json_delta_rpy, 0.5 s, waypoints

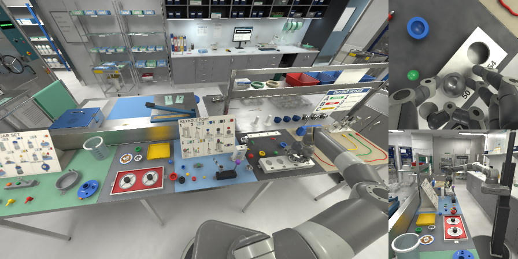R 697 -404 68, 18 -14 -97, -54 -84 2, 48, tips 0 -36 176, 30 47 178, 0 35 179, -30 -25 119. Base. Camera 21 173 838, 71 16 -68, 21 -98 0

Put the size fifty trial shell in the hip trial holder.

{"arm": {"position": {"x": -0.1, "y": -0.4, "z": -2.2}, "rotation": {"roll": -0.1, "pitch": 0.0, "yaw": 0.0}, "grip": 0.25, "thumb": {"thumb_x": 0.0, "thumb_y": -2.7, "thumb_z": -0.9}, "index": {"index_x": 0.0, "index_y": 5.8, "index_z": 0.0}, "middle": {"middle_x": 0.0, "middle_y": -0.8, "middle_z": -1.4}, "ring": {"ring_x": 0.0, "ring_y": 0.1, "ring_z": -0.1}}}
